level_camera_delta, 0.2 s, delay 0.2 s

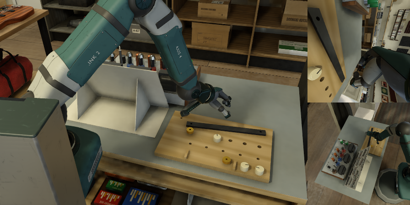R 256 660 849, 72 67 -17, 22 0 97, 20, tips 17 23 106, 17 72 108, 6 44 74. Base. Camera 767, -2 59 81, 100 3 0

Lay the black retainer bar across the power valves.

R500524499500500500501t500500500i500499499m500500500 B500500500
